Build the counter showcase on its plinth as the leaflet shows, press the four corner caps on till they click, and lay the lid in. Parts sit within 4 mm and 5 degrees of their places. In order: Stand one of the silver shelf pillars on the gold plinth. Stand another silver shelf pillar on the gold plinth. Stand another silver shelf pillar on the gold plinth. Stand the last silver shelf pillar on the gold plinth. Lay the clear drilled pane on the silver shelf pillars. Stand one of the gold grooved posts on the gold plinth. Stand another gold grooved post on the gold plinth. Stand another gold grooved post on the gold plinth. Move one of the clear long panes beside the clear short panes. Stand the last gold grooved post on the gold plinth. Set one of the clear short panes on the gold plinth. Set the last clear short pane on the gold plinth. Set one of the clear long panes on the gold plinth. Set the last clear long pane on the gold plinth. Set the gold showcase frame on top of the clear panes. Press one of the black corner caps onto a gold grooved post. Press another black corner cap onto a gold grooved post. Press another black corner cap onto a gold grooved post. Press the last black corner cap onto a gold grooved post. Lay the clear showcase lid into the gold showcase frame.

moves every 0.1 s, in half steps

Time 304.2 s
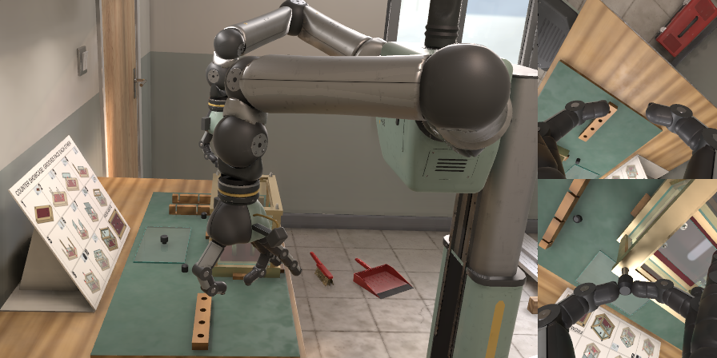C519 R476612605499600500575501434011t500483628i523589640m500512630r477578645e523519659 L497609442500600500422500438034t500527629i523398629m500475631r477400631e560524407

R502498501
hold
R502500501
R502504501
R502508501502500501500
R502510501504500501500
R502508501
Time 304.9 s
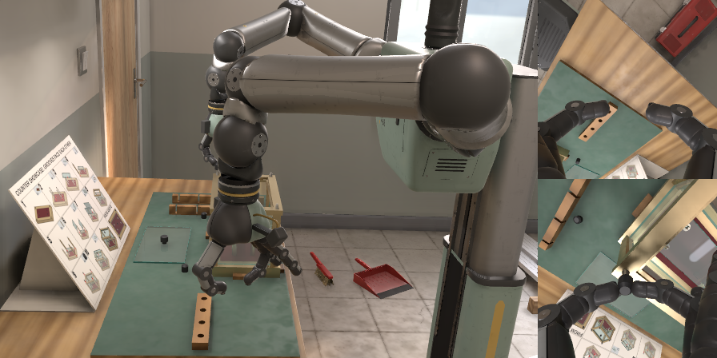C519 R476614605499600502575502434011t500483628i523589640m500512630r477578645e522520658 L497609442500600500422500438034t500527629i523398629m500475631r477400631e560524407

R502508501
R502508501e495498494
R502508501t500505499m500491495
R502506501
R502508501
